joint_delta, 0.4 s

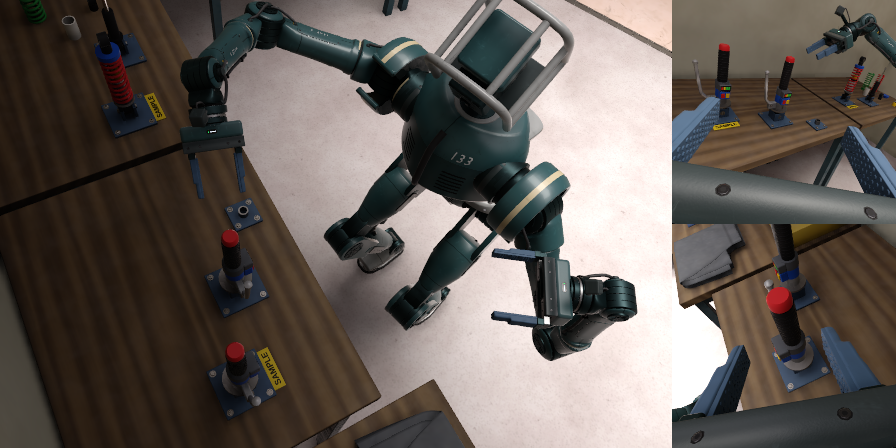R joints 109 49 -83 82 -55 65 -29, 564 -160 288, 36 72 -60, 90 -44 0, 66. L joints 16 44 60 136 -64 87 -1, 289 302 303, 67 -74 -7, -74 -67 0, 110. Torso joints 242. Base. Camera 830 344 1227, -37 -30 -88, -76 64 10

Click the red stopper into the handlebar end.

R499506501503502504498500 B500500500
